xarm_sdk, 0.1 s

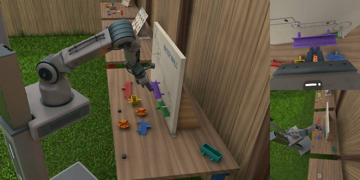R 573 -169 215, 49 -21 -85, -59 -79 -14, 13. Base. Camera -401 -986 967, 61 60 -52, 71 -71 2
arm.set_servo_cartesian([572.5, -169.1, 215.1, -170.4, -30.8, -41.6])
arm.set_gripper_position(98)
base.move(0.0, 0.0, 0.0)

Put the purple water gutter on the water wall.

arm.set_servo_cartesian([574.1, -170.4, 215.0, -170.4, -30.9, -41.6])
arm.set_gripper_position(0)
